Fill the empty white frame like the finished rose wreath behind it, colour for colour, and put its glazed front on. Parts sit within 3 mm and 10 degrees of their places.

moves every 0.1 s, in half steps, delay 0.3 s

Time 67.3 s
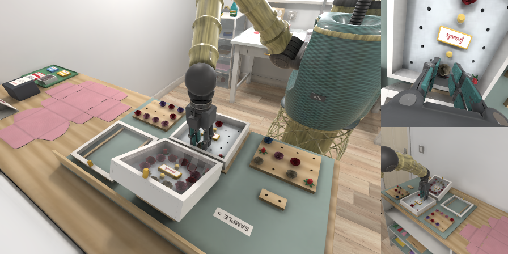C539 R503615374500600501584500445031e526499476

R587488487503538497486
R589500486501538496500e551470473
R587506487501536496500e547474472
R590508488503536495500e550474469
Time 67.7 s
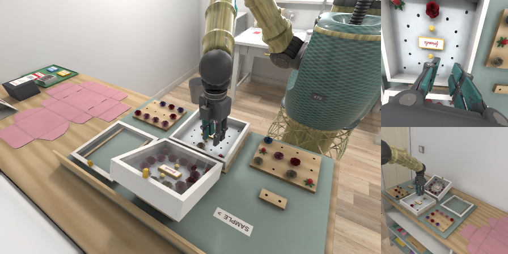C539 R516607372503600502570500429031e534492475

R589508486503538495500e554474468
R585508487501538496500e555478470
R574510490501536496500e549480474
R550514496503536495500e537488476
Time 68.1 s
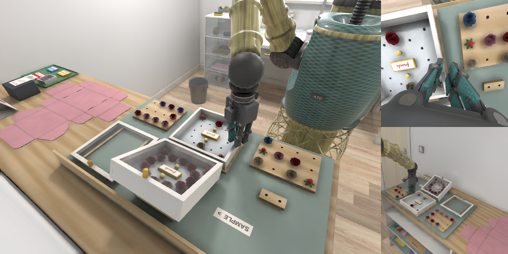C539 R535609369506600503547500412017e546485468

R527516500503534497500e524492482
R511512502501522498500e510498491
hold
hold
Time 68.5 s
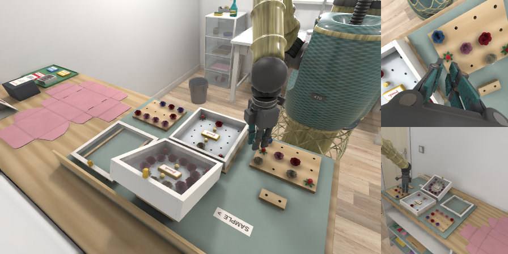C539 R549611368508600502520501402017e557481461

R500498500
hold
hold
hold
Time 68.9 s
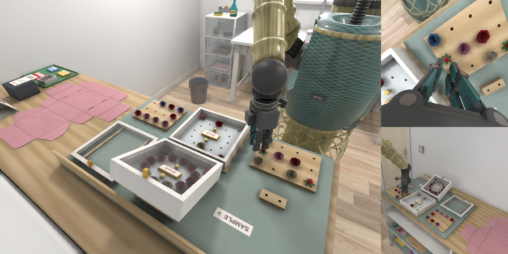C539 R550612368509600502514501401017e558480460

R502518500
R502534500
R500532500
R500520500
R502510501
R502504500
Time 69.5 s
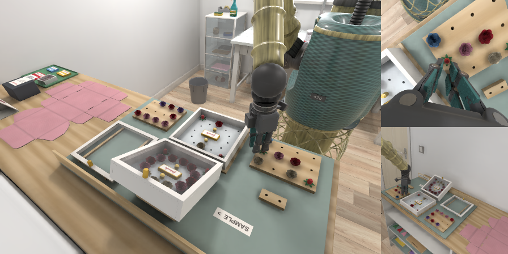C539 R550616368510600502514501401017e558482458

hold
R500500500500500500496
hold
R500496500
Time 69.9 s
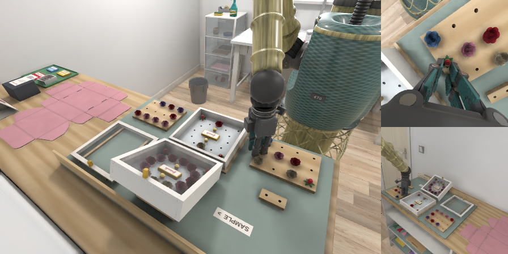C539 R550619368510600502514501401017e557482456

R500482500
R499462504
R489444521500498500500
R477436541500496500500e492478570
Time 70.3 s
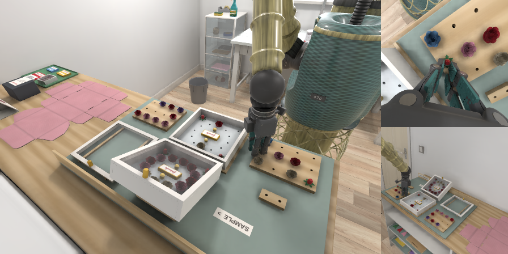C539 R550619368510600502514501401013e557482457

R463448560500494500500e481482581
R456468573e480488579
R453488577500496500500
R454504575500494500500
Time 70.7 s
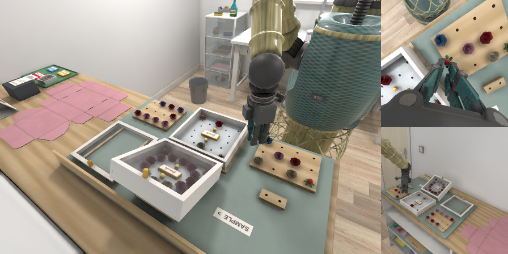C539 R547608372509600502515501401013e558478466

R463530558
R475552539502496501500
R490550517e479514489
R499536504e484512485
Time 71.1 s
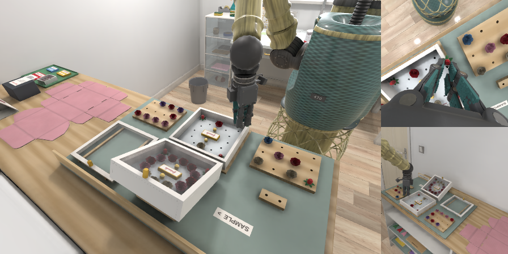C539 R537604389510600501519500402013e553477483

R500516502500500500500e495504489
R500504500e501500496
hold
hold
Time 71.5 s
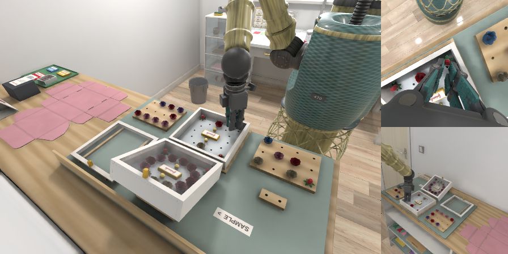C539 R534614394509600503521501402013e549479483

hold
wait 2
R500502500
R500506500
R502508500
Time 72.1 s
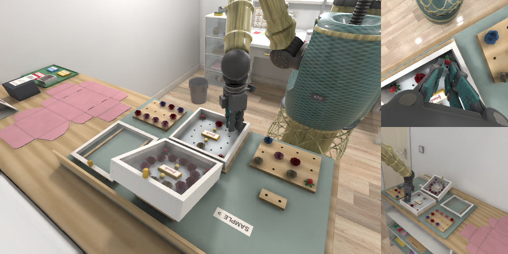C539 R534615394509600503521501402013e549479482

R502510500
R500512500
R500514500
hold
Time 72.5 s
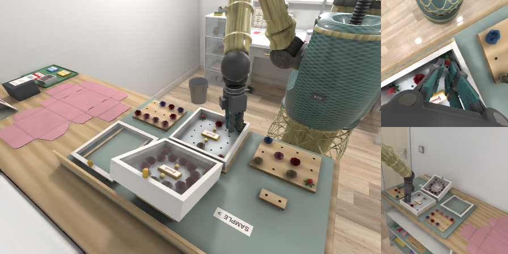C539 R534616394509600503521501402013e548480482

hold
hold
hold
R500500500500500500503
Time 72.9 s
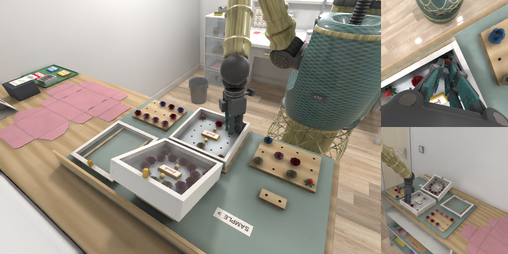C539 R534618394509600503521501402013e548480480

hold
R502496500
R502478500
R503458497
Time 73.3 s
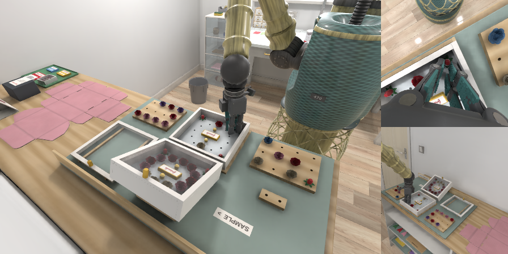C539 R534618394509600503521501402015e548480480

R520446479500500502500
R539446458499500506500e540480488
R555466439499500506500
R565490431499500506500
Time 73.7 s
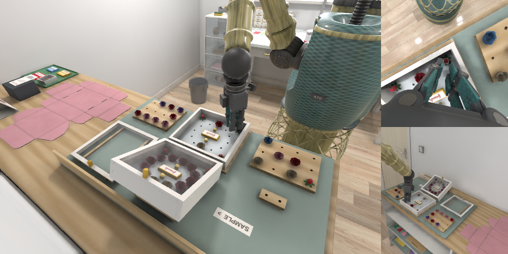C539 R535612394509600502521500402016e550479483

R568504424498500507500
R570506423498500507500
R570506425497500505500e545502431
R568506426497500505500e544506434
